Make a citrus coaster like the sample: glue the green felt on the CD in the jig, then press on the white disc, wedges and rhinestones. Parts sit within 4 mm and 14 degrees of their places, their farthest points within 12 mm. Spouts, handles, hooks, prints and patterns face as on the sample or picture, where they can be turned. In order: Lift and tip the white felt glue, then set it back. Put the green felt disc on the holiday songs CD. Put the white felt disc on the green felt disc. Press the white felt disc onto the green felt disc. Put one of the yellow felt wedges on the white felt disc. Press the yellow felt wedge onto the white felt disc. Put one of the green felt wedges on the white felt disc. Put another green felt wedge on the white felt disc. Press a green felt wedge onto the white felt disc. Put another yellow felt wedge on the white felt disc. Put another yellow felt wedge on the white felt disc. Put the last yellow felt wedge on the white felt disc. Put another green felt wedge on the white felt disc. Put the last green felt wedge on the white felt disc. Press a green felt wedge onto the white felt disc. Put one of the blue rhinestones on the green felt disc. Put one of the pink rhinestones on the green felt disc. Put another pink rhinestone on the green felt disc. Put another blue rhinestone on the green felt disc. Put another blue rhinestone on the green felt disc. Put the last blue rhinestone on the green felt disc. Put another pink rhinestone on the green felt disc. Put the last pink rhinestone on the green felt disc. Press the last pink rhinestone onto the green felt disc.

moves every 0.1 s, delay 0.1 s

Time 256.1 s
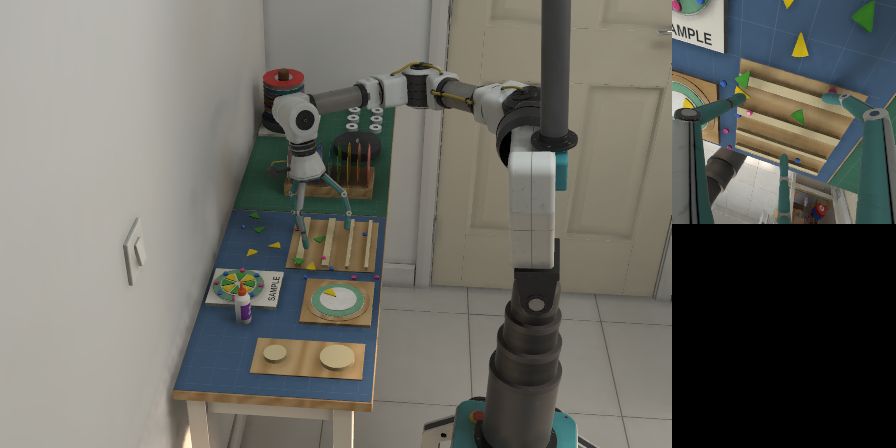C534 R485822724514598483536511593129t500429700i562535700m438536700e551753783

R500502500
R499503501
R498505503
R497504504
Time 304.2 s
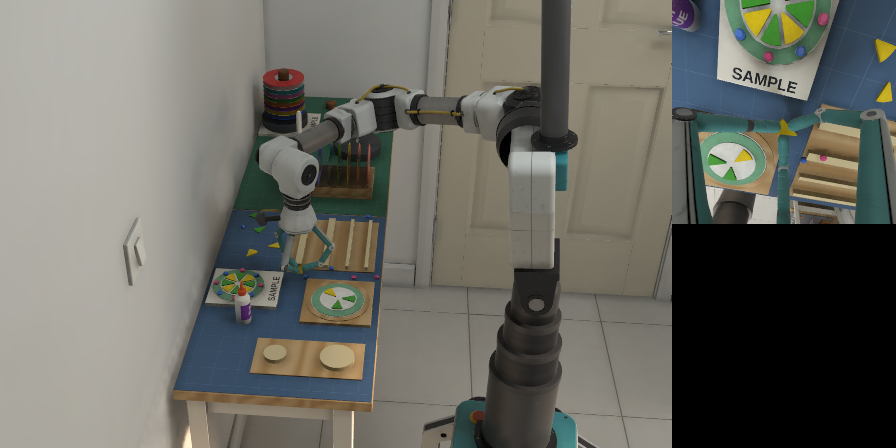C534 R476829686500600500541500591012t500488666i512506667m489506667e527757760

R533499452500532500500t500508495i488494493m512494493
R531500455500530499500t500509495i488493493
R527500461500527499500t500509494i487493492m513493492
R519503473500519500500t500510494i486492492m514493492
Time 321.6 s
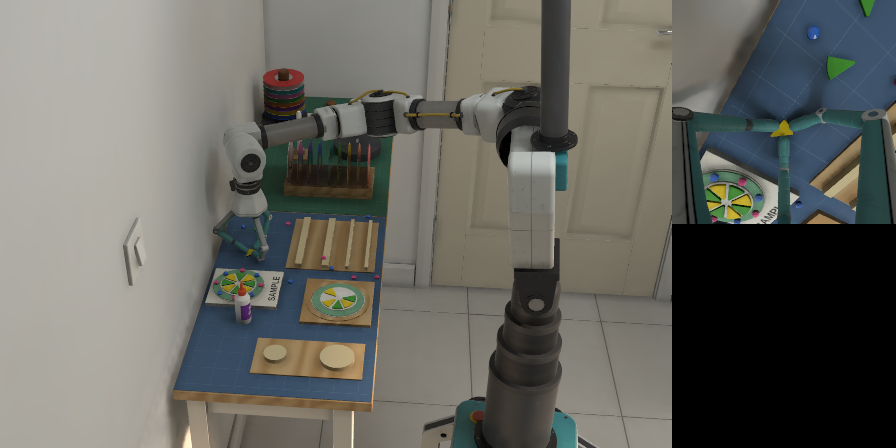C534 R445838718500600500600500499014t500486667i512507667m488507667e526759757

Rt500503499i496498498m504498498
Ri495497497m505497497
Rm505497498
hold
Rt500502499
Rt500503499i495497498m505497497
Rt500504498i494497497m506497496
Ri493496497m507496496
R501495499t500505498m508496496
R501487499t500505497i492495496
R506478494500501500500t500506497i491495495m509495495
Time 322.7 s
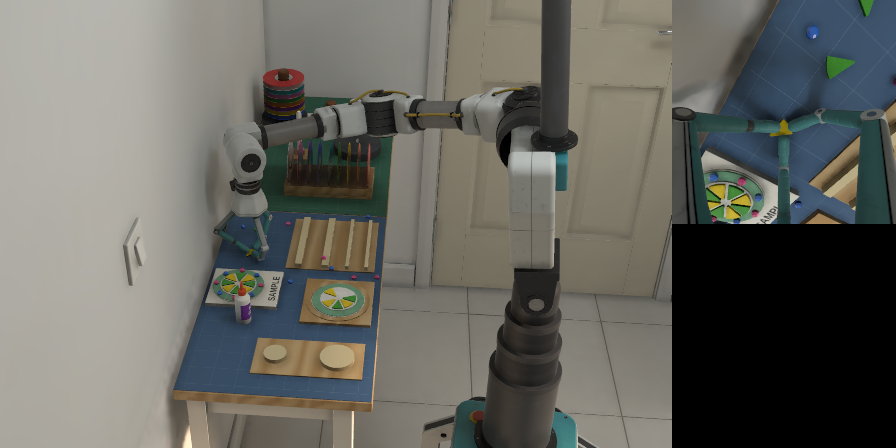C534 R445838718500600500600500499012t500488666i511506667m489506667e526759757

R517472486500503501500t500507496i490495494m510494494
R530475477500505500500t500508496
R540485470500507500500t500508495i489494493m511493493
R546494465500507499500t500509495i488494493m512493493
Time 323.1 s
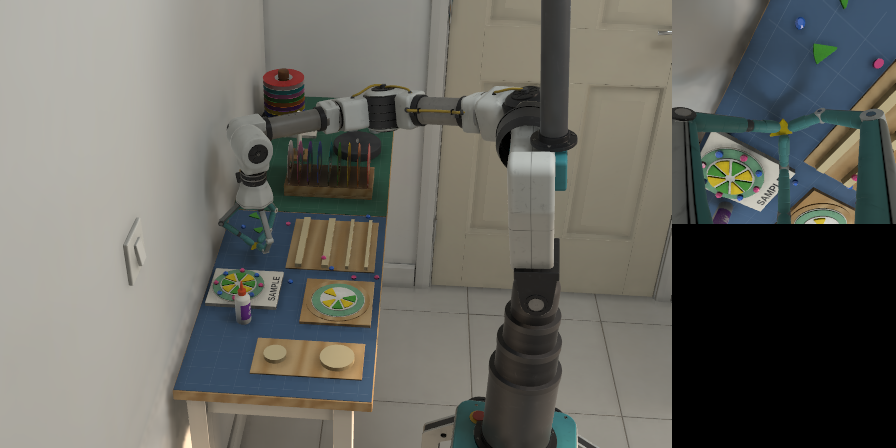C534 R450829714499600500600501496012t500488666i511506667m489506667e527757761

R548499462500508499500
R548499462500508499500t500510494i487493492m513492492
R549500463500508499500i486492491m514491491
R548500463500508500500t500511493i485492491
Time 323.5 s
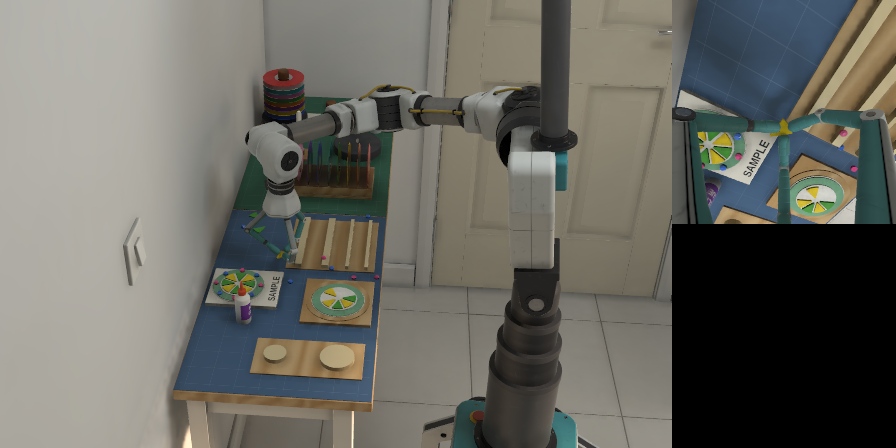C534 R467828701500600500599501486012t500488666i511506667m489506667e530759763

R548499463500508500500t500512493i484492490m515490490
R549499462500508499500
R549499462500507499500t500513492i483491489m516490489
R546499464500507499500
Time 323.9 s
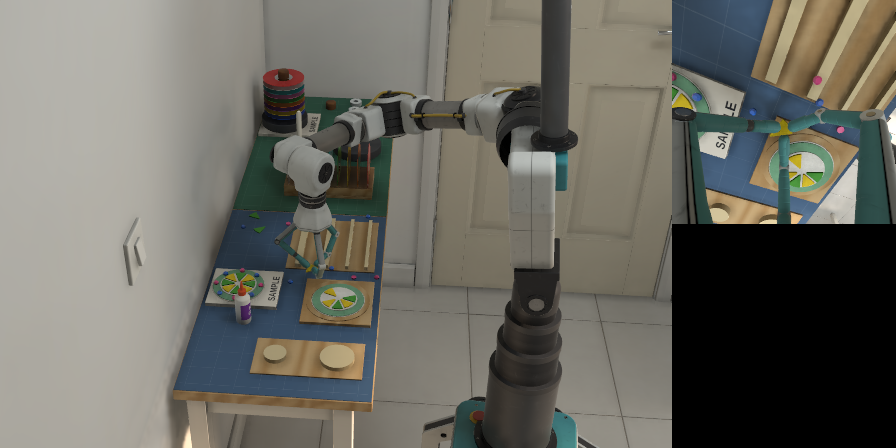C534 R485828687499600500597501476012t500488666i511506667m489506667e531763763

R543500466499507499500
R534502473499506499500
R523505483
R512506491
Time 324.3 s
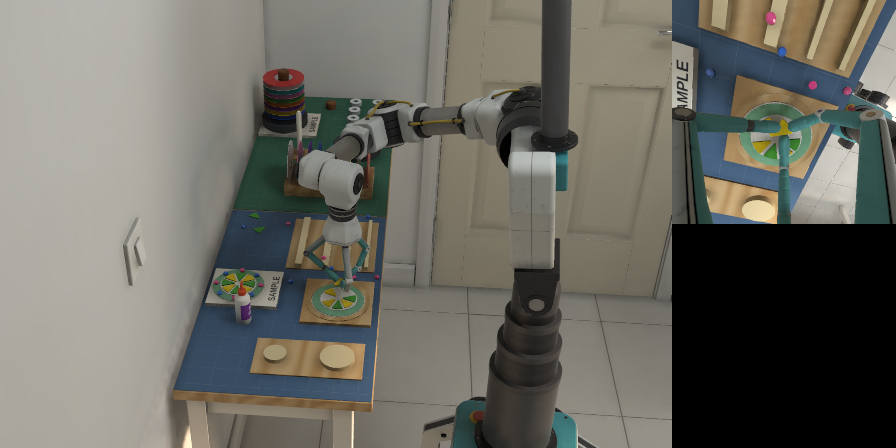C534 R500829675500600500595500467012t500488666i511506667m489507667e529767758

hold
hold
hold
R500503499501502500500
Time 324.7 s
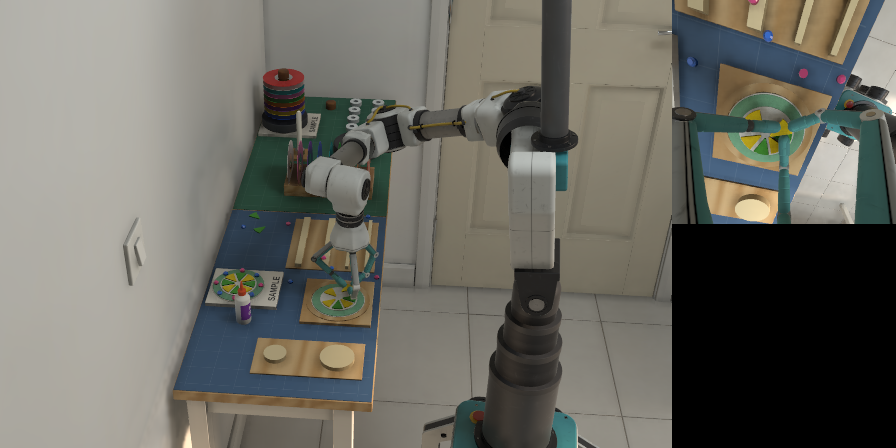C534 R503830673500600500594500466012t500488666i511506667m489507667e529769757

R500506499
R500507499501502500500
R500505499
R501503499
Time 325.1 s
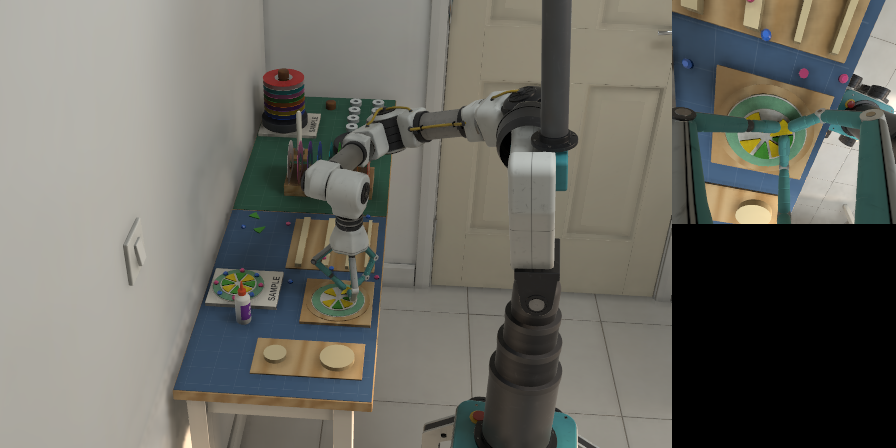C534 R503833673500600501593500464012t500488666i511506667m489507667e530770756

hold
hold
hold
Rt500506496i491495495m508494495
Rt500499500i499500500m501500500
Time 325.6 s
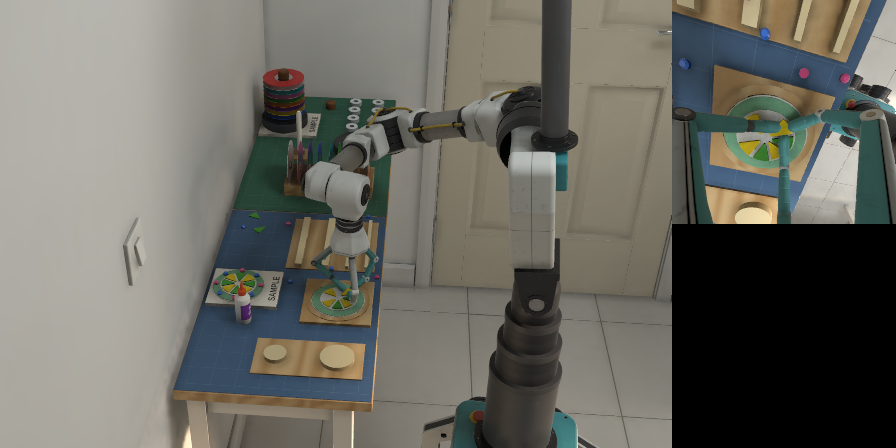C534 R503833673500600501593500464012t500488666i511506667m489507667e530770756

Ri501500500m499500500
Rt500498500i501501500m499501500
R499498498499500501500t500499500
R498496497498500503500i501501500m498501500
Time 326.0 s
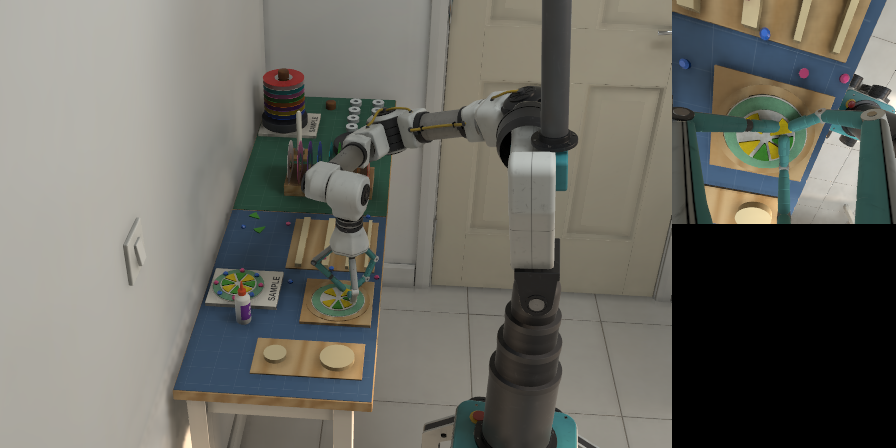C534 R503833673500600501593500464014t500486666i512507667m489507667e530770756

R495495495497500504500i501501500
R493496493496500506500t500499501
R493499493495500506500m499500501
R496503495i501500501
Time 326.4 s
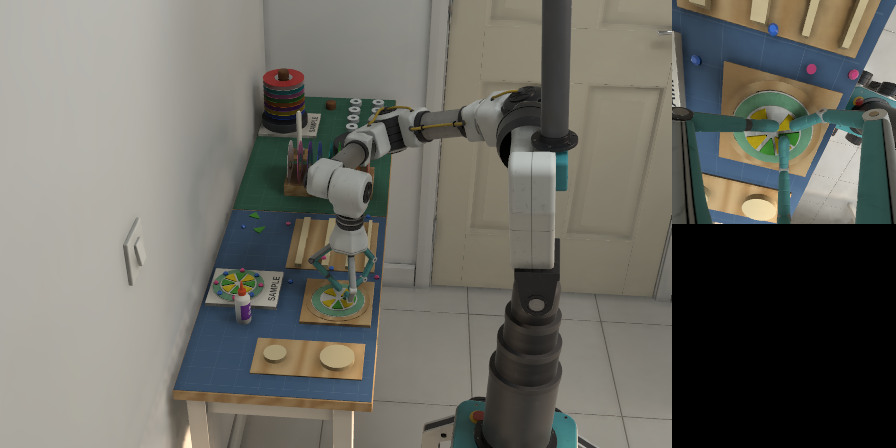C534 R500832671495600496593504464017t500486666i513508667m487508667e530770757

R499504498t500499501
R500503499
R500499499
R500495499
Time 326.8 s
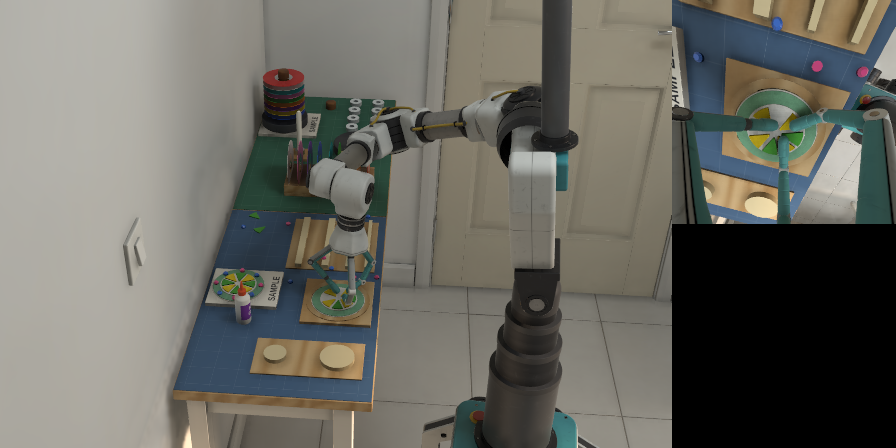C534 R500833670492600494593505464018t500485667i513507666m486508668e532771759

R500492499
hold
hold
hold
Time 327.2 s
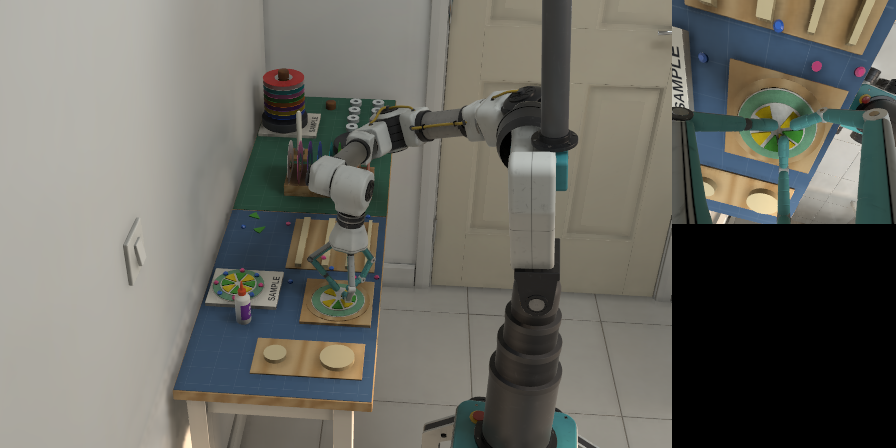C534 R499831670492600494593505464018t500485667i514508668m486508668e531770759

hold
R499493502501496500500t500498500i501501500m499501500
R496488506501491500500
R488489516502478501500
R481494526503467502500
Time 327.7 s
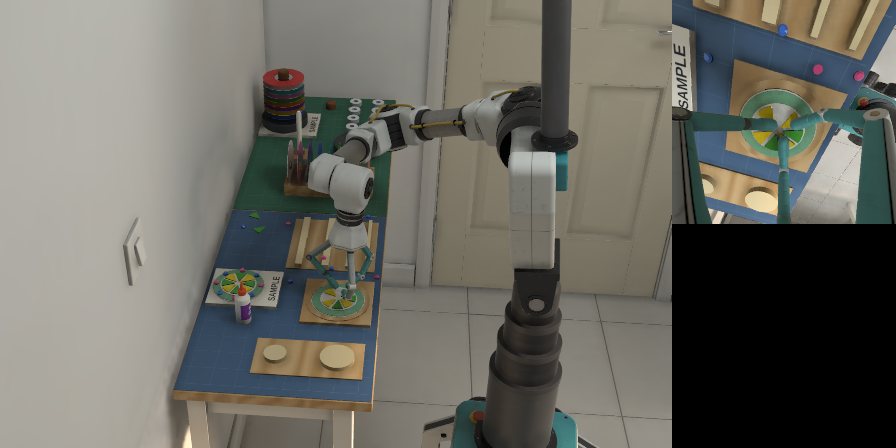C534 R499829671493600494595505469021t500483667i514508668m485508668e531769759

R476498532504459502500
R475499533504456501500
R475499533504455501500
R475499534504455501500
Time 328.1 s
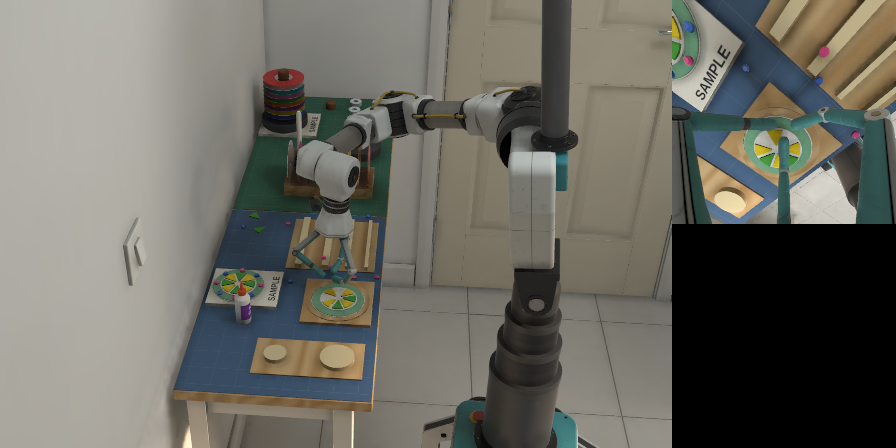C534 R491828682493600495599507515021t500483667i515509668m485508668e534762766

R476499534503455502500
R475500533503455501500
R475499533503454501500
R475499533503454501500
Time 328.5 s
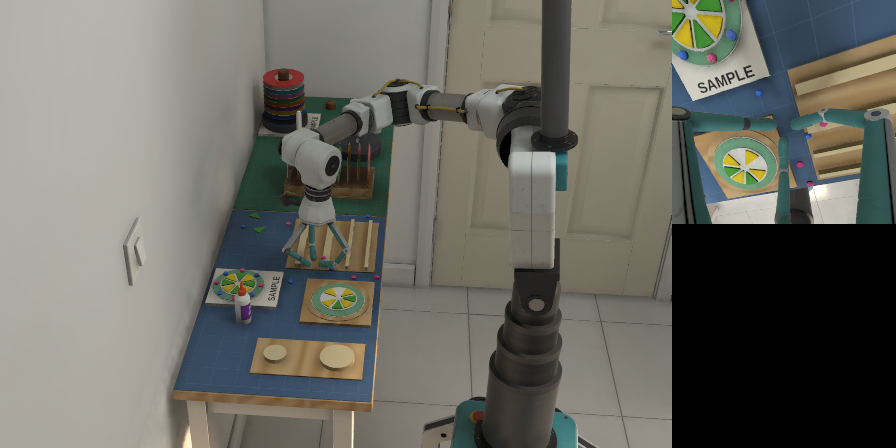C534 R482828695495600496575507566021t500483667i515509668m485508668e537757771

R475499533503455501500
R475499534503455501500
R475499533503455501500
R475499533502455501500
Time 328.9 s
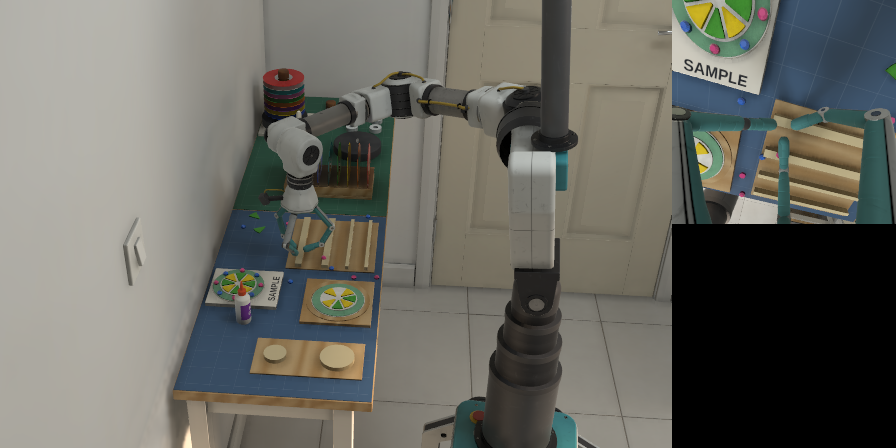C534 R473829708496600497527504596021t500483667i515509668m485508668e538754773

R475499533502455501500
R475499534502454501500
R475499533502454500500
R475498533502454500500
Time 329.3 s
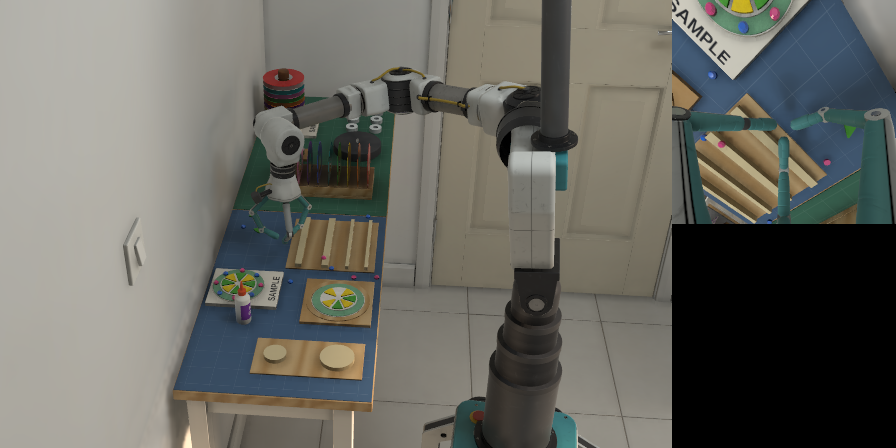C534 R463829721498600497471502596021t500483667i515509668m485508668e538751774

R475499533502455500500
R476499533502455500500
R477501531502457500500
R480503527502462500500
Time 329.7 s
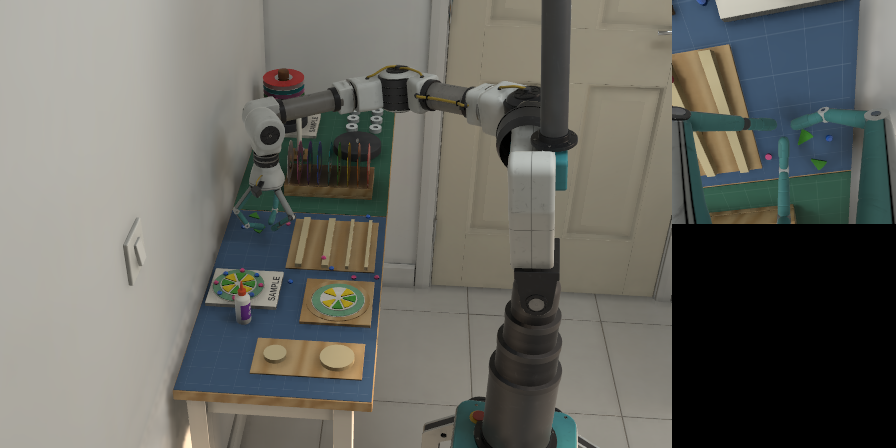C534 R454829733500600498423501564021t500483667i515509668m485508668e535750772

R486507518501473500500
R493510510501485500500
R498508504
R500504500
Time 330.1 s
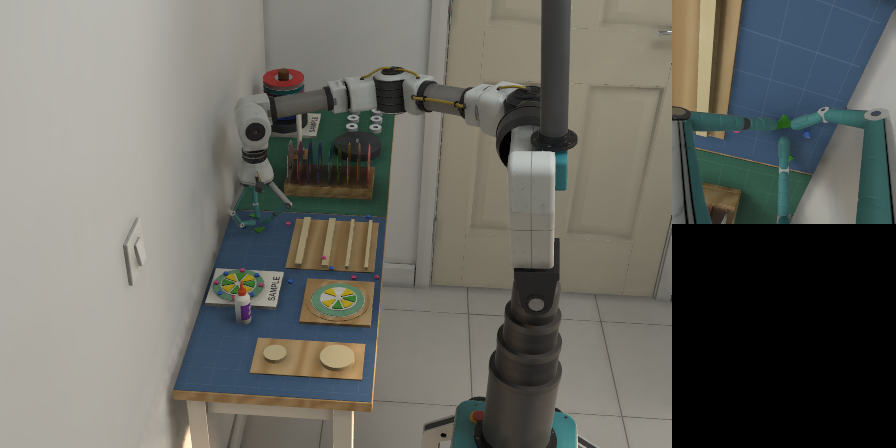C534 R448832741501600499405501532021t500483667i515509668m485508668e533750769

hold
hold
hold
R501504499500500501500
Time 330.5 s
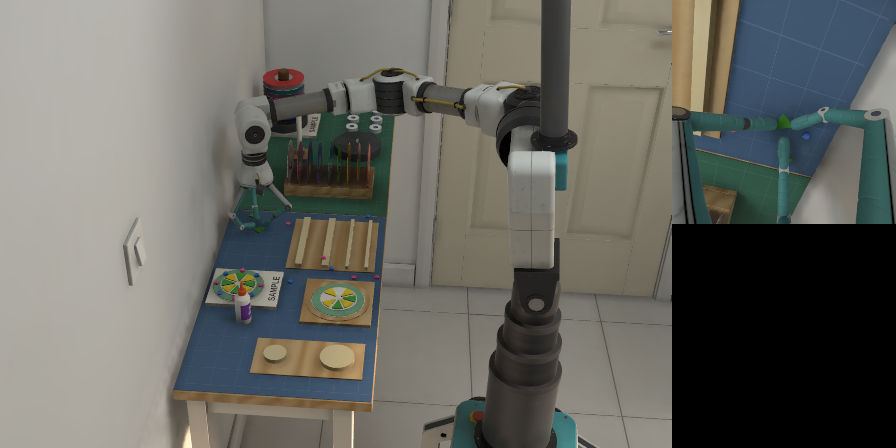C534 R448833742501600500405501531021t500483667i515509668m485508668e533750769

R502510499500499501500
R502512499
R502510499
R501505498
